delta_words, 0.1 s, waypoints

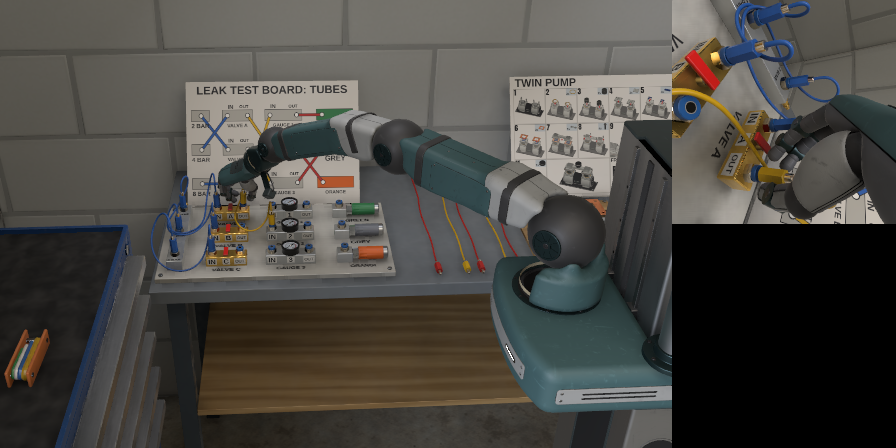R -215 925 1657, 10 86 50, -98 1 19, 22, tips 15 29 124, 24 66 125, 7 65 125. Base. Camera 1797, 0 52 86, 100 0 0

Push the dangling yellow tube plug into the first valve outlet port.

R right 2 up 2 near 2 tipaway 0 close 10t500504500i500493500m500493500 B501500500
